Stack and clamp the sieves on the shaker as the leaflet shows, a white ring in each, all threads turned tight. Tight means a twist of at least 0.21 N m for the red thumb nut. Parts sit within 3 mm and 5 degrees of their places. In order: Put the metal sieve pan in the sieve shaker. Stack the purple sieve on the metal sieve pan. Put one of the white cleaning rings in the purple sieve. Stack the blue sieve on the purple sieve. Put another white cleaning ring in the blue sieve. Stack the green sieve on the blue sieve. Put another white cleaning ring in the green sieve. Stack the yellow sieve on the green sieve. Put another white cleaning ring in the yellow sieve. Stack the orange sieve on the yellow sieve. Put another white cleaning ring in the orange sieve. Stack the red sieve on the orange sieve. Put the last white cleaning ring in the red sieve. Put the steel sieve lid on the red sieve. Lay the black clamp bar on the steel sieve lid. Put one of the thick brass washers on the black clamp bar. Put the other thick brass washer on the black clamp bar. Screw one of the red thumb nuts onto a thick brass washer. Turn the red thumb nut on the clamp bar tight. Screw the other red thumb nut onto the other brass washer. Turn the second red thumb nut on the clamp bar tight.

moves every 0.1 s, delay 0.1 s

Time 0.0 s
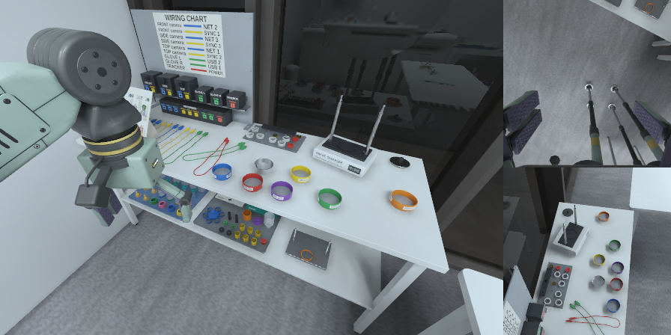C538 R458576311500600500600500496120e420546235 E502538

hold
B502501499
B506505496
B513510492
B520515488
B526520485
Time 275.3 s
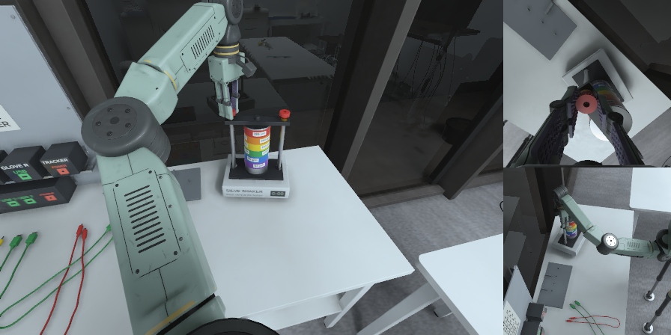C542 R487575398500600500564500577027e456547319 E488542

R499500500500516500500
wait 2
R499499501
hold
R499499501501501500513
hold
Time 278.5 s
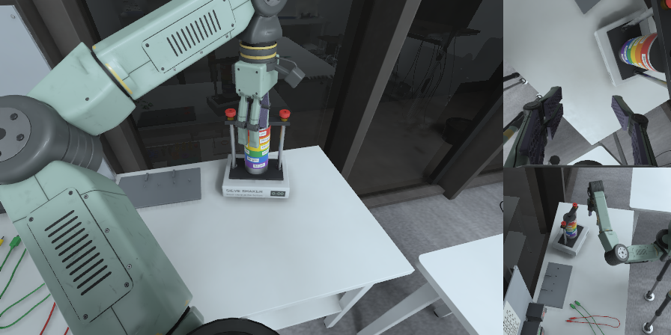C542 R505565354500600500543500590070e440539302 E488542

hold
hold
hold
hold
hold
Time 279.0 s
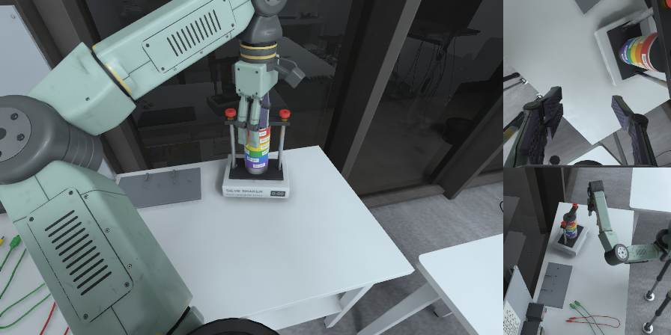C542 R505565354500600500543500590070e440539302 E488542

done
